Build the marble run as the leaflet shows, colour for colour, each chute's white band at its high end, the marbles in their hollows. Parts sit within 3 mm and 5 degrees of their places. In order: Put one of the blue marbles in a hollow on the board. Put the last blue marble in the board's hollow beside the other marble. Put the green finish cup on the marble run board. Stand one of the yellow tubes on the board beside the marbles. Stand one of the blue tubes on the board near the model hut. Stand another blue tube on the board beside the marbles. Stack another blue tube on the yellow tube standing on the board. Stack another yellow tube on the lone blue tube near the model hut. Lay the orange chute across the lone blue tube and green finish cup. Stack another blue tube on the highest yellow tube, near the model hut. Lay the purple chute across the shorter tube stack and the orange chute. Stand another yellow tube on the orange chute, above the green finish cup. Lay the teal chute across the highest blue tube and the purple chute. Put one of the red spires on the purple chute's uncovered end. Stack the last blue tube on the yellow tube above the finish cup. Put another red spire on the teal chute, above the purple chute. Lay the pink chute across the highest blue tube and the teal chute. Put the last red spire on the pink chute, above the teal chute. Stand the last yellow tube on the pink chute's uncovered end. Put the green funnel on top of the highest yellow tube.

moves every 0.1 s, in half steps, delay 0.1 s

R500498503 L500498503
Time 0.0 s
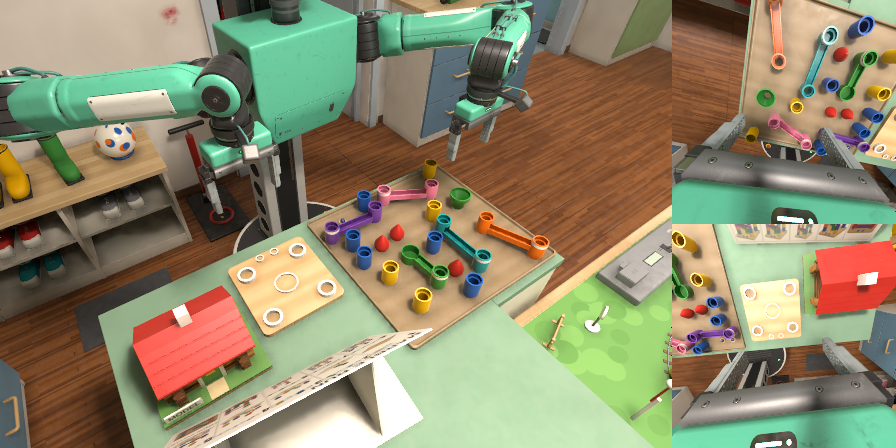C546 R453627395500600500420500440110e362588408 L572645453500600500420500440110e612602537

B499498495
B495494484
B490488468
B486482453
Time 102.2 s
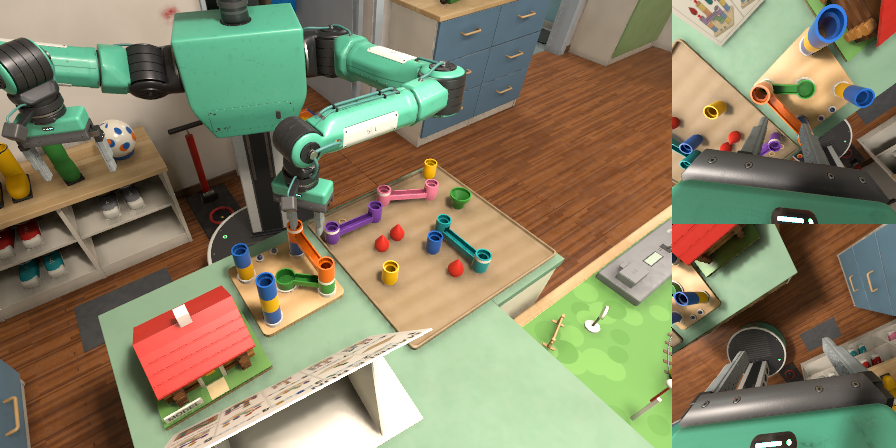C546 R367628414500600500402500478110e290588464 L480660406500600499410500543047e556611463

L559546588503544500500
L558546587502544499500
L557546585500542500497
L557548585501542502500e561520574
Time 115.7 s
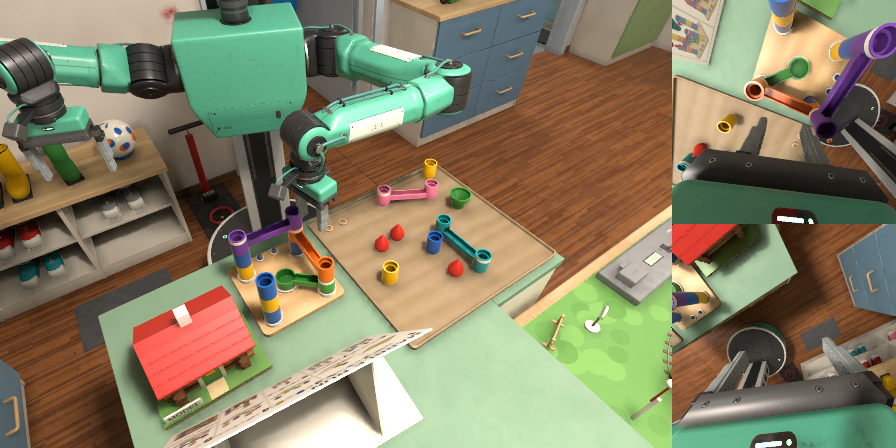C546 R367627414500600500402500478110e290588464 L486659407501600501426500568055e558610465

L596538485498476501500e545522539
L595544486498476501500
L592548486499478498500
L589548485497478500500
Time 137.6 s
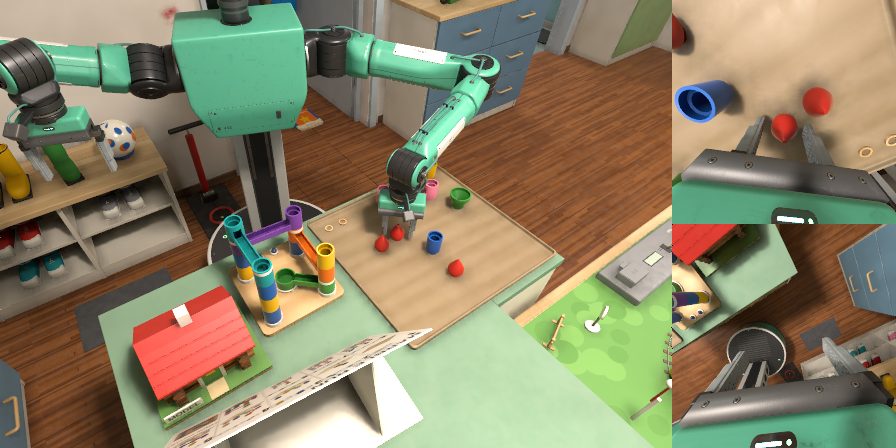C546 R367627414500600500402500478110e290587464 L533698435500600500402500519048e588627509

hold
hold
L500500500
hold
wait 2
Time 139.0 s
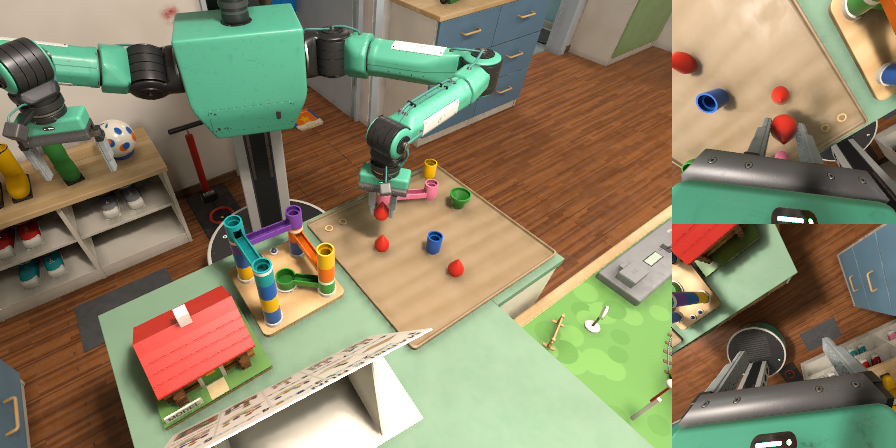C546 R367627414500600500402500478110e290587464 L516673431500600500406500533036e583618497

L404440482500522500500
L403442481500520500500e451468422
L403442481500520500500e444464422
L403442481500522500500e438466424
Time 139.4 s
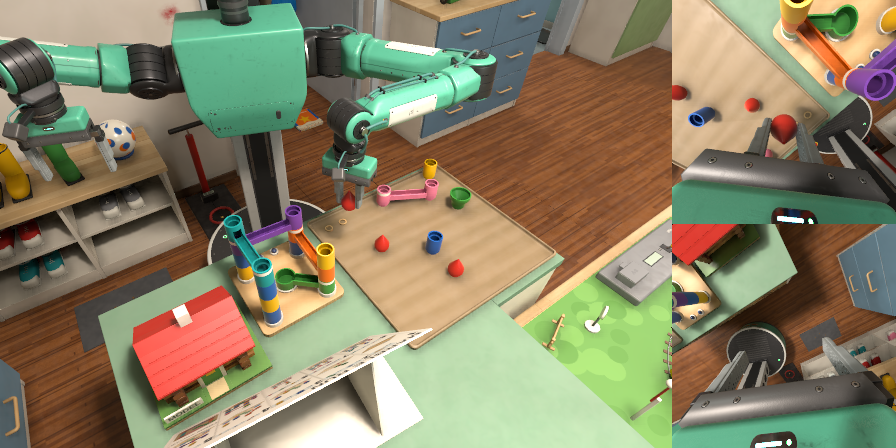C546 R367627414500600500402500478110e290587464 L498662427501600500411501546036e575613484

L403446481500522503500e433472428
L403450481500520503500e432474433
L410462483498514501500e431478439
L422480486500510500500e436484448
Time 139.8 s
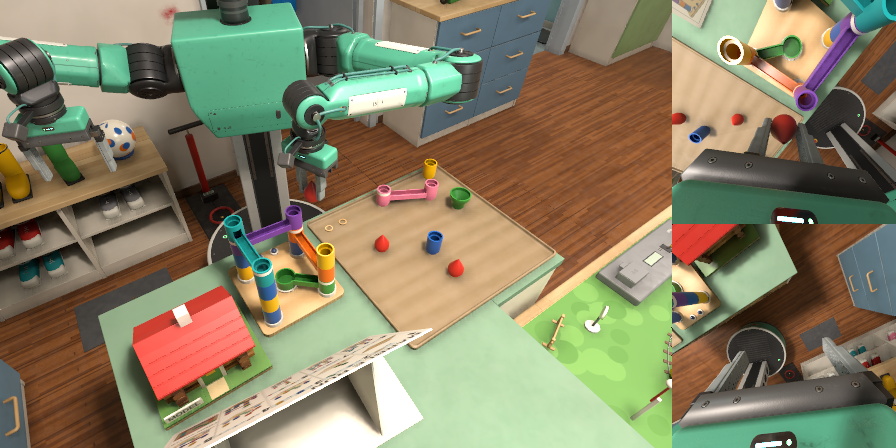C546 R367627414500600500402500478110e290587464 L478651423500600500419500559036e562606469

L450500490
L476514495498502501500
L494512502
L501504504
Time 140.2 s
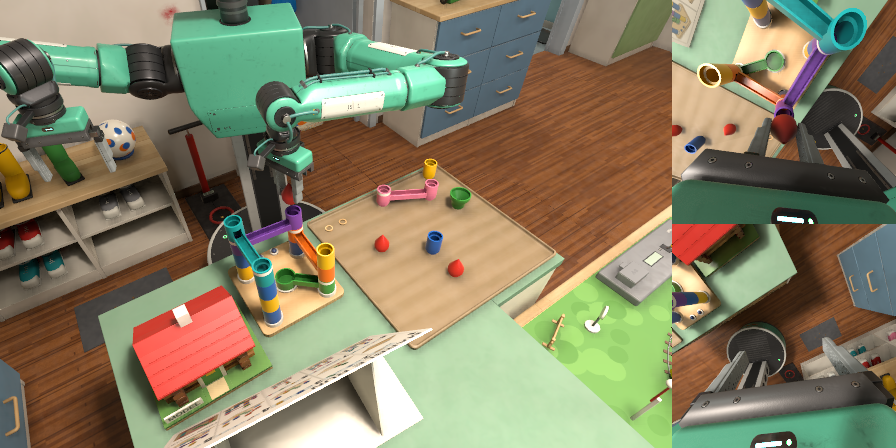C546 R367627414500600500402500478110e290587464 L468652421500600500421500561036e552605461

hold
hold
L502510503
L504522505
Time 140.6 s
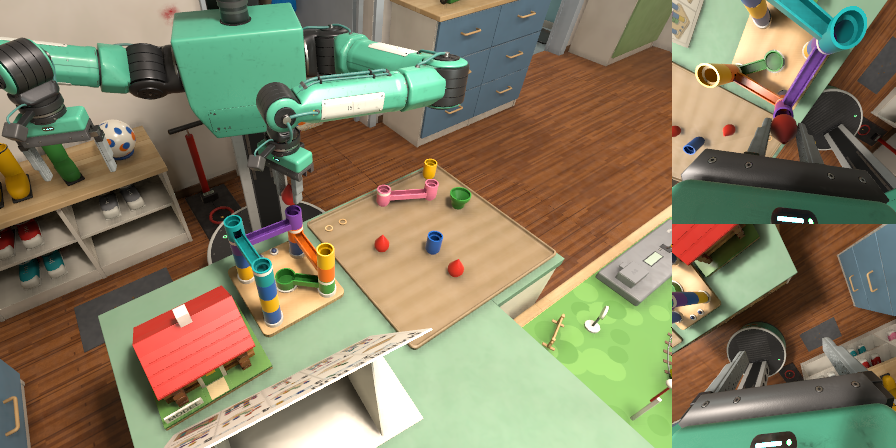C546 R367627414500600500402500478110e290587464 L468652421500600500421500561036e552605461

L505528504
L502526503
L501518502
L501508502
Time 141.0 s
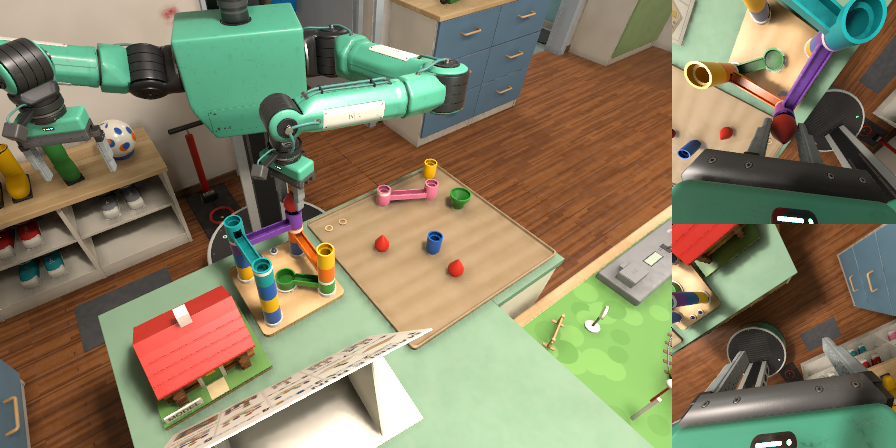C546 R367627414500600500402500478110e290587464 L468658421500600500421500561036e553608461

L502502503
hold
hold
hold
L500502503
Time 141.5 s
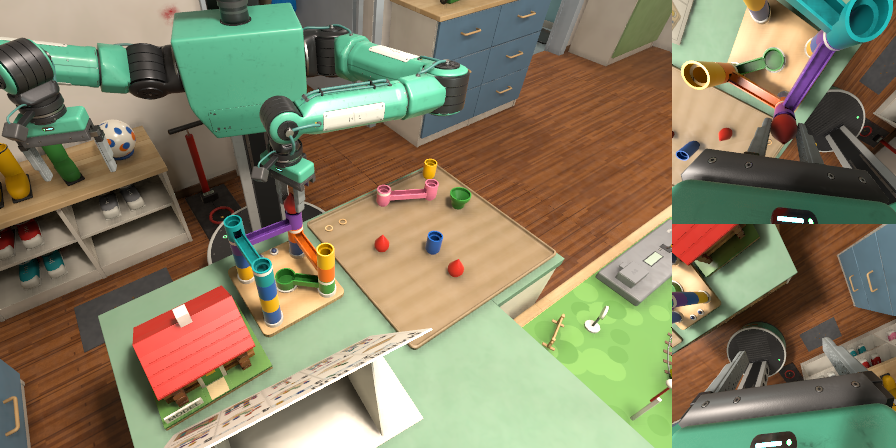C546 R367627414500600500402500478110e290587464 L468658421500600500421500561036e553609461

L500508503
L501514504
L502516503
L501514502
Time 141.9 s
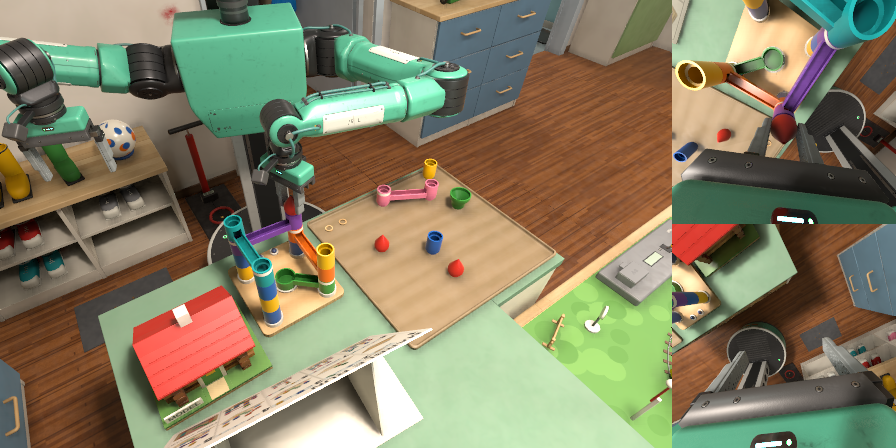C546 R367627414500600500402500478110e290587464 L468661422500600500421500561036e553610461

L501510502
hold
hold
L501504502500500500518
hold
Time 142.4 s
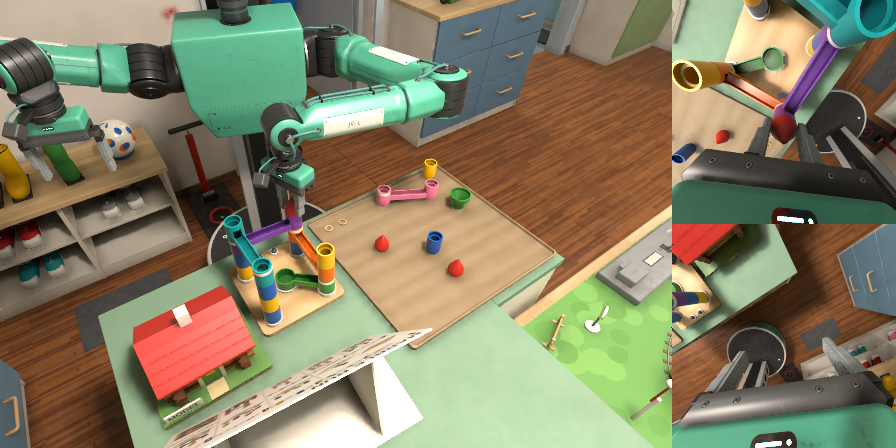C546 R367627414500600500402500478110e290587464 L468662422500600500421500561038e553611461

hold
hold
hold
hold
hold
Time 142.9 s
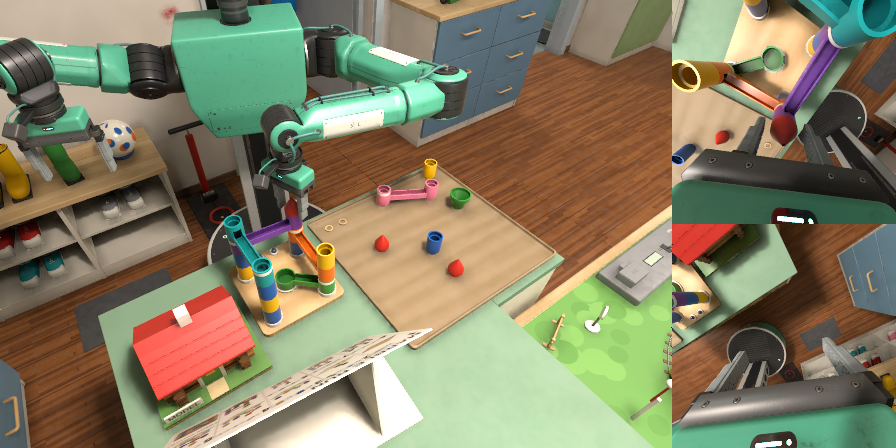C546 R367627414500600500402500478110e290587464 L468663421500600500421500561054e553611461

L502478503
L502456503
L512430503500498500500
L528420504500494500500e513458518
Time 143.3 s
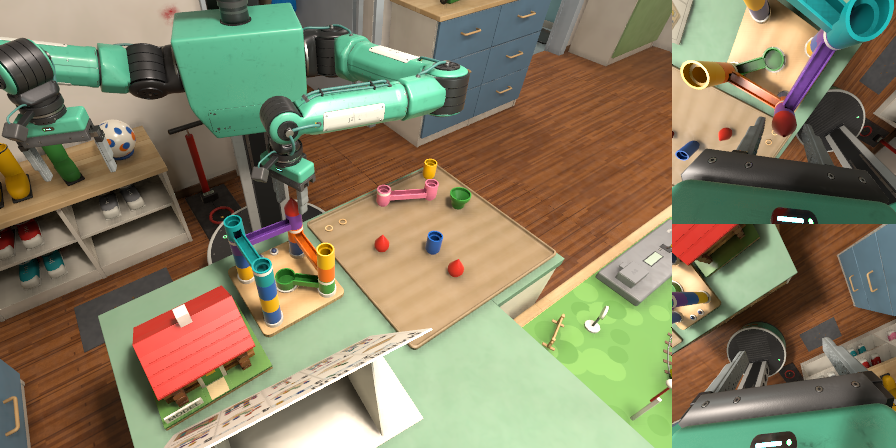C546 R367628414500600500402500478110e290587464 L469655422500600500421500561054e554607461

Re502504493 L558438504500490500500e534470535
L584470505500486500500e549492545
L600506503500482500500e562514556
L605528503500482500500e562524559
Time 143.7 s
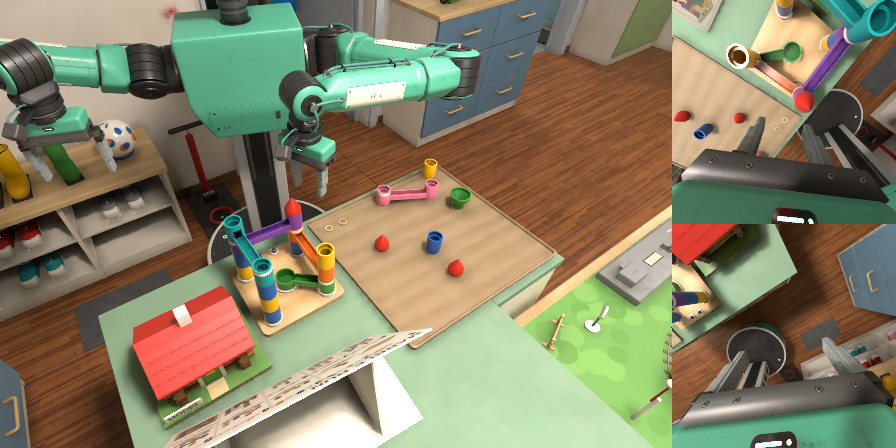C546 R367627414500600500402500478110e290588464 L485647422500600499415500553054e564604471

L604542504500482500500e557530559
L602544506500480500500e555528563
L599544505500480500500
L599544505500482500500
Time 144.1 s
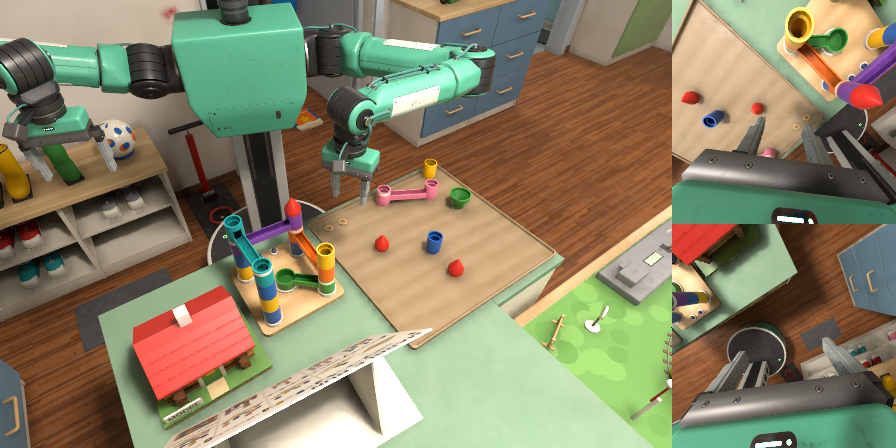C546 R367627414500600500402500478110e290588464 L506657422499600500409500540054e576610485

L601546504500482497500
L602546506500480497500
L601546504500480500500
L601546504500482500500e528518557
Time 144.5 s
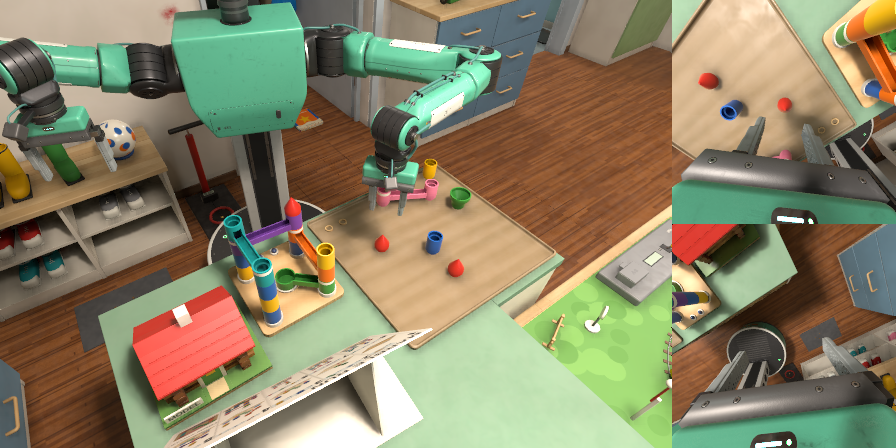C546 R367627414500600500402500478110e290588464 L528667423500600500404500527054e584616498

L599546505500482500500e521516547
L595546503499482498500e517514542
L585546503499486498500
L572544503499492498500
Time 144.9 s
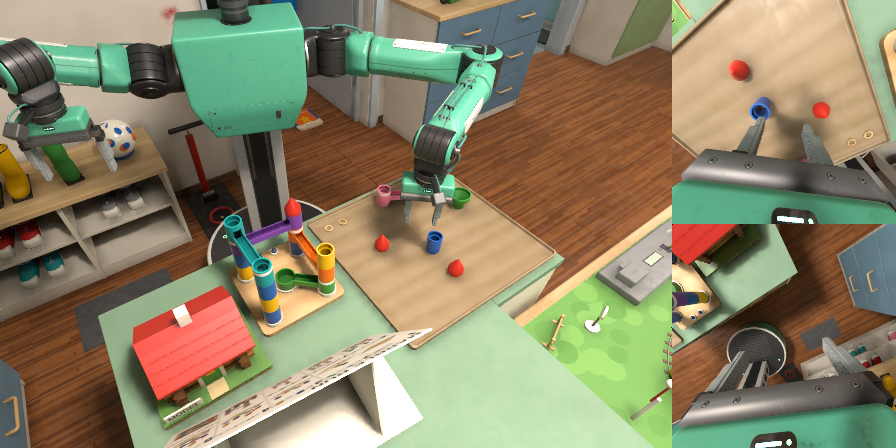C546 R367627414500600500402500478110e290588464 L548677423500600500401500515054e588619508

L548536504
L525524504
L510512503
hold
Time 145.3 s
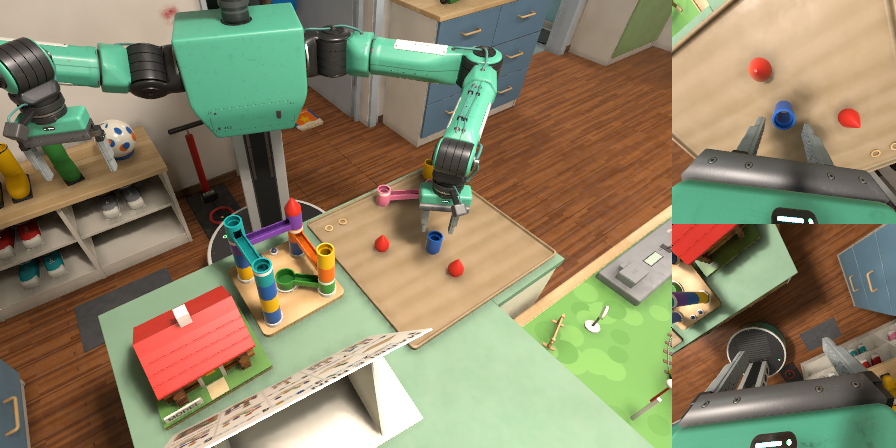C546 R367627414500600500402500478110e290588464 L555683423500600500401500514054e589622510

hold
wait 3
L497498500
hold
hold
